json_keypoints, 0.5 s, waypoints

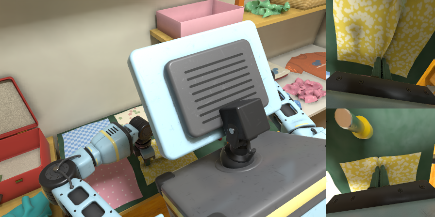R 495 -77 13, 1 1 -100, -100 1 -1, 2. L 501 104 13, 0 0 -100, -100 0 0, 2. Base. Camera -55 255 762, 71 -32 -63, -46 -89 -7
{"right": {"points": [493.8, -78.1, 133.2, 505.6, -77.3, 13.3, 483.8, -77.1, 13.1]}, "left": {"points": [501.2, 104.2, 133.1, 490.0, 104.4, 13.1, 512.3, 104.4, 13.1]}, "base": [0.0, 0.0, 0.000]}

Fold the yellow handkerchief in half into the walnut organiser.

{"right": {"points": [494.0, -78.7, 130.2, 504.6, -77.8, 10.3, 484.6, -77.7, 10.2]}, "left": {"points": [498.9, 105.3, 129.1, 487.8, 105.5, 9.2, 507.8, 105.5, 9.0]}}
